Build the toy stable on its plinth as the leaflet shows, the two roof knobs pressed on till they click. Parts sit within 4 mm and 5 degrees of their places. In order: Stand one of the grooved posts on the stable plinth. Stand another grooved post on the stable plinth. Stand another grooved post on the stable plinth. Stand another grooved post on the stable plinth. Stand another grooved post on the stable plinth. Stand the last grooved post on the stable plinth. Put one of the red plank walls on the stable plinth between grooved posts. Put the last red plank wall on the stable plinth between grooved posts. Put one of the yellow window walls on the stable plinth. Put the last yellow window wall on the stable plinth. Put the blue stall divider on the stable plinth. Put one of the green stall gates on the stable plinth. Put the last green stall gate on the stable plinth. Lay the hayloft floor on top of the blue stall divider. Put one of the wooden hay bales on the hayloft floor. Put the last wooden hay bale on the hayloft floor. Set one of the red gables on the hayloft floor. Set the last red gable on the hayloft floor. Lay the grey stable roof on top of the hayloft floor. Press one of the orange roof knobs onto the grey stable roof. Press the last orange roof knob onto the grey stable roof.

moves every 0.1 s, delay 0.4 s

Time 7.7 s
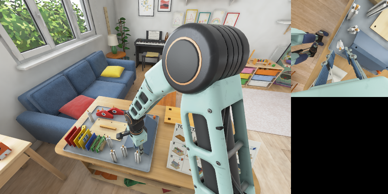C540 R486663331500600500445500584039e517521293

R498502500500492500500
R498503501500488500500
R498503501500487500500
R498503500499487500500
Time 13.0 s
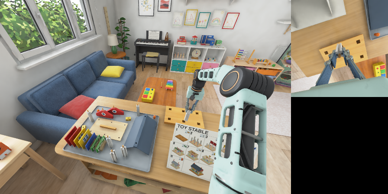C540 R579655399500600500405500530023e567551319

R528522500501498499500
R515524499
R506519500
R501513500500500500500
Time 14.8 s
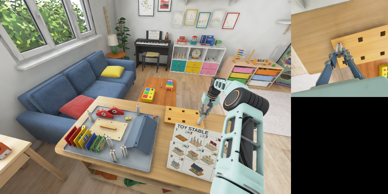C540 R607669401500600500403500523023e580571322

R500505500
R500505500
R500505500
R500504500
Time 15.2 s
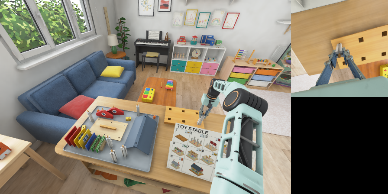C540 R607671401500600500403500523023e580573323

hold
hold
hold
hold
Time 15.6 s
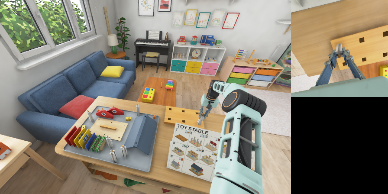C540 R607673401500600500403500523023e580574323

R500499500500500500512
hold
R500500500
hold
R500499500
R500493500
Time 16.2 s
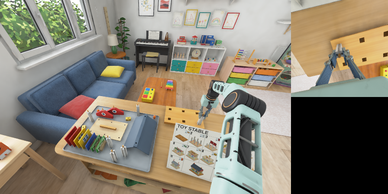C540 R607673401500600500403500523025e580574323

R499484500
R495471501500499500500
R489462502500499500505
R477461505500498500500
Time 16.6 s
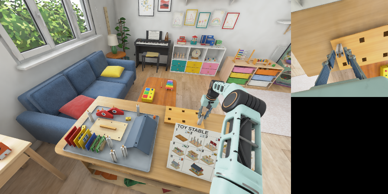C540 R607673401500600500403500523035e580574323

R466468508501497500500
R455477510504496499500
R450485511506496499500
R447491511508496499500e482473493
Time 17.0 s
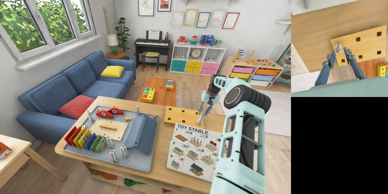C540 R605662401500600500402500522037e578567322

R446496512509496499500e482477494
R446498512509495499500
R445499512508495499500
R446499512508496500500
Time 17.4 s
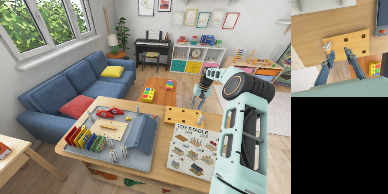C540 R587651406501600506401500517040e570554320

R447499512509496500500
R446499512509496500500
R445498512509496500500
R445499512509495500500
